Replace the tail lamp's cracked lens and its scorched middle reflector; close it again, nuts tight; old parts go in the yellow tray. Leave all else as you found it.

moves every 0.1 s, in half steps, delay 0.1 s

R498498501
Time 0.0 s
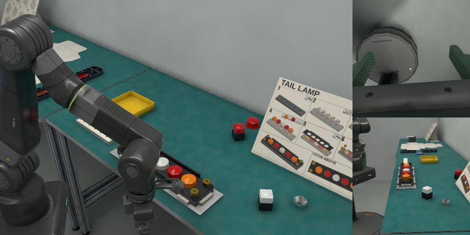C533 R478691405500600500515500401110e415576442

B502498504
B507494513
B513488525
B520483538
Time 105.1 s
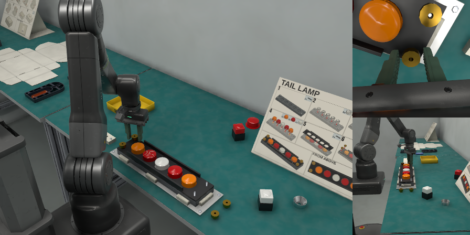C533 R457713533500600500404500529035e438576486

R500498500500546500500
R502498499500588500500
R501500498500608500500
R499500498502612499500
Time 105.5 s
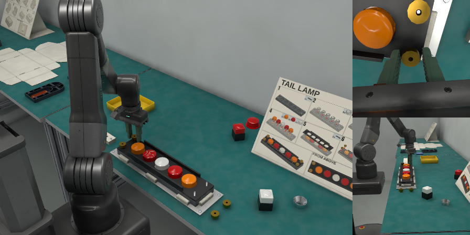C533 R457713533500600500419500558032e438576486

R499500498502612499500
R500498500500614500500
R502498499501614502500
R502500499500612500500
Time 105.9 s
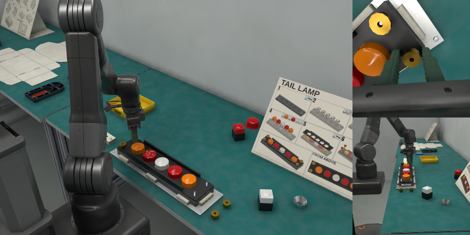C533 R457713533500600500499500600032e438576486

R499500498500612500500
R499500498500612500500
R499498498500612500500
R499498498500612500500
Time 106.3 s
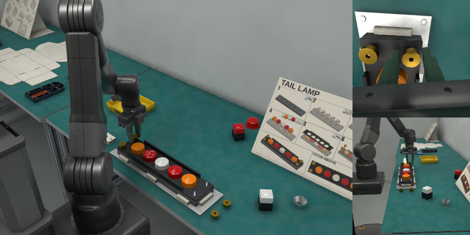C533 R457713533500600500566500575032e438576486

R500500500501612502500
R501500498501612502500
R501500498500612500500
R499498498500612500500
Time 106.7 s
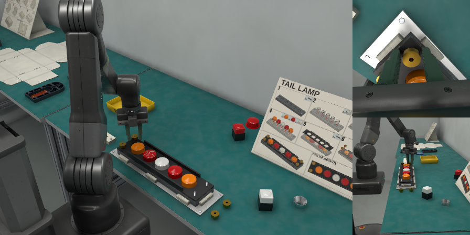C533 R457713533500600500600500502032e438576486

R500498500500614500500
R500498500500614500500
R499500498500612500500
R499500498501612502500
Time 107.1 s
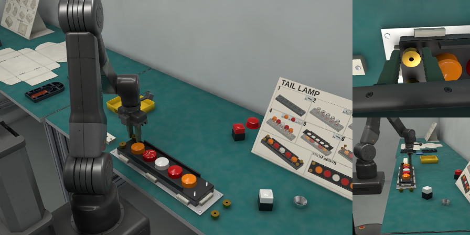C533 R457713533500600500568500427032e438576486

R501500498501612502500
R502500499500612500500
R499500498500612500500
R499498498500612500500
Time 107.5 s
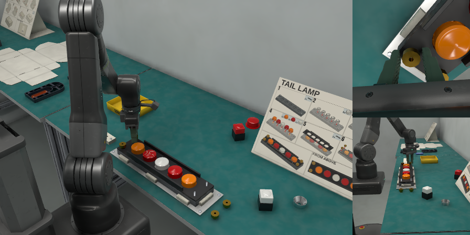C533 R458713533500600500492500400032e438576486

R499498498500612500500
R500498500500606500500
R499500498500566500500
R501500498500524500500
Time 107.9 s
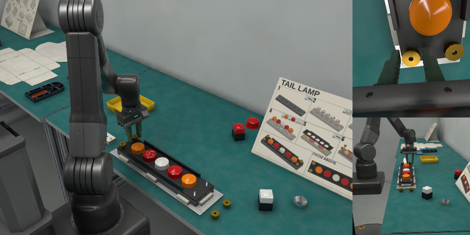C533 R457713533500600500422500438032e438576486

hold
R502498499500500500468
hold
R499500498
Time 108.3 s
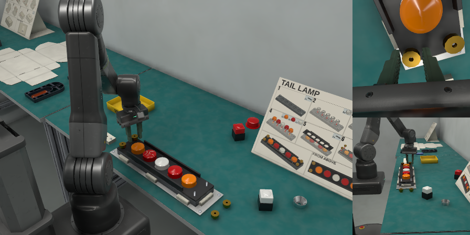C533 R458713533500600500415500447032e438576486

R499500498
hold
hold
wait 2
R499498498502454499500
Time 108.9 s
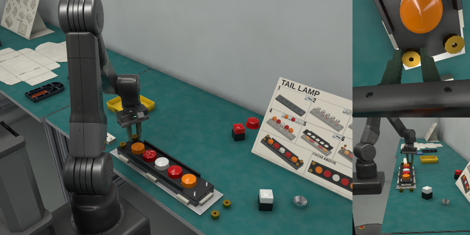C533 R457713533500600500415500447025e438576486

R499498498502408499500
R499498498500388500500
R500498500500388500500
R500498500500388500500
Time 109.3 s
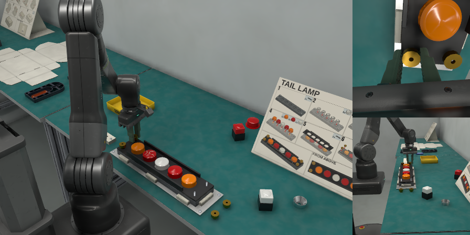C533 R457713533500600500465500406025e438576486

R500498500500388500500
R500498500500386500500
R500498500500386500500
R499498498502388499500
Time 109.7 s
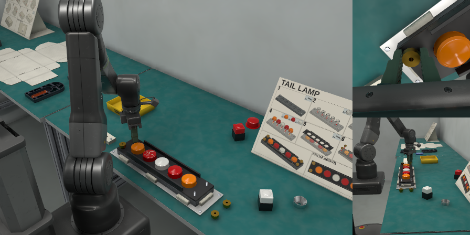C533 R457713533500600500536500407025e438576486

R499498498502388499500
R499498498500388500500
R500498500500388500500
R500498500500388500500
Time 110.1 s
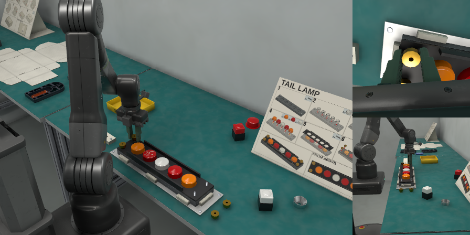C533 R457713533500600500593500464025e438576486

R502498499500388500500
R502498499500386500500
R499498498500386500500
R499498498500388500500
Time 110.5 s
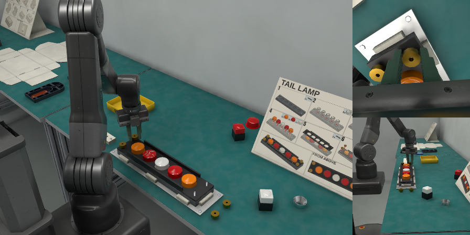C533 R457713533500600500589500545025e438576486

R499498498500388500500
R499498498500388500500
R499498498500388500500
R499498498500388500500
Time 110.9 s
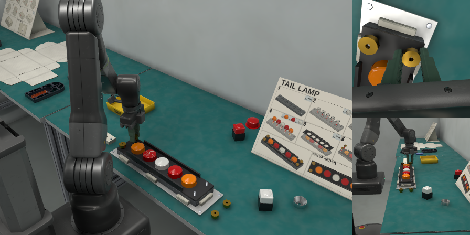C533 R457713533500600500527500596025e438576486

R499498498500386500500
R499498498502386499500
R502498499502388499500
R501498498500388500500
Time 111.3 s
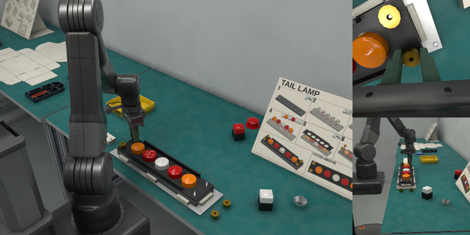C533 R457713533500600500446500584025e438576486

R499498498500396500500
R499494498500434500500
R500492500500476500500
R500494500500496500500
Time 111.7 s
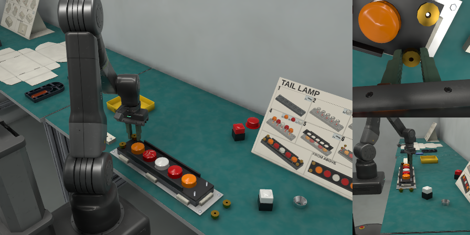C533 R457712533500600500404500529025e438576485

hold
R501498498
hold
hold
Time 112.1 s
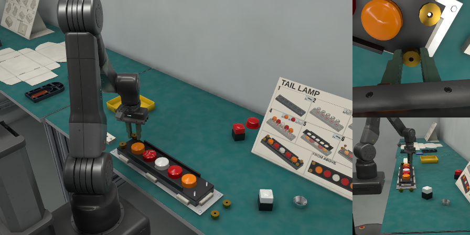C533 R457711533500600500404500529025e438576485

hold
R499482498
R501464502500506500500
R502458514500536500500
R505466532500568500500
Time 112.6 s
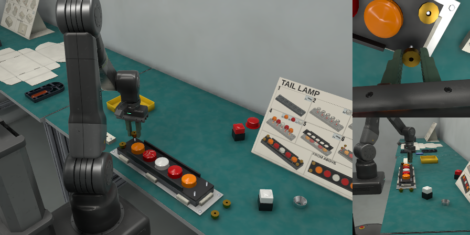C533 R457708533500600500405500530025e438574481

R507478556500590500500
R509488572500600500500
R508502575500606500500
R507512571500606500500
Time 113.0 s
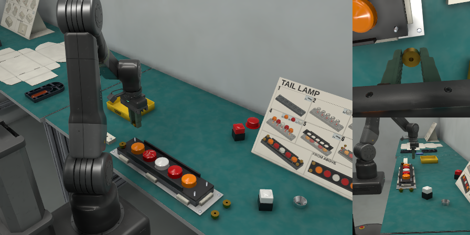C533 R459703544500600500440500580025e438576485

R507528556500606500500
R506540544502604499500
R504550528502598499500
R502552516502588499500
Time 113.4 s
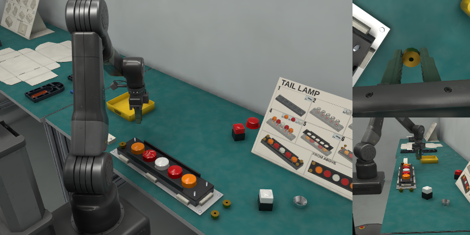C533 R460708557500600499514501599025e439582497

R502544506502568499500
R500530500500544500500
R499514498500522500500
hold
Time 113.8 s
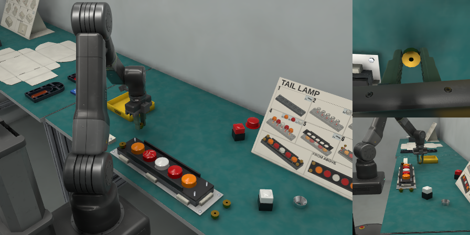C533 R460718559500600500560500580025e440586506

hold
R501498498
hold
hold
R501498498
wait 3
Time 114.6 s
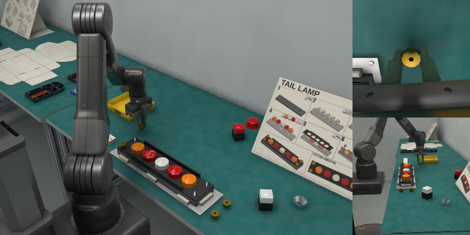C533 R461719559500600500563500578025e440587506

R499510496
R501522496
R501522496
R499514498501500502511
R499506498
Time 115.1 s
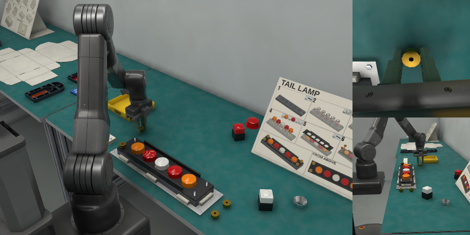C533 R461722559500600500563500578025e440588508

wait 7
R499498498
hold
hold
R499480496
